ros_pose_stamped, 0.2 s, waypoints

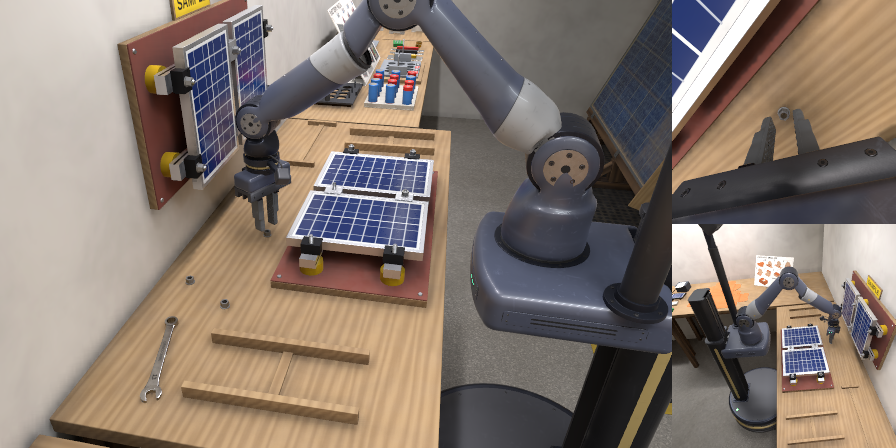R 593 -27 34, 0 1 -100, 47 89 0, 25. Base. Camera 258 873 604, 17 -84 -52, -98 -21 1
pose: {position: {x: 0.5930, y: -0.0266, z: 0.0344}, orientation: {x: -0.240, y: -0.971, z: -0.003, w: 0.003}}
gripper: {position: 0.0250}
base: {forward: 0.0000, left: 0.0000, turn_left: 0.000}

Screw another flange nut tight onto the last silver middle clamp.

pose: {position: {x: 0.5930, y: -0.0273, z: 0.0181}, orientation: {x: -0.240, y: -0.971, z: -0.003, w: 0.002}}
gripper: {position: 0.0255}
base: {forward: -0.0001, left: 0.0000, turn_left: 0.000}
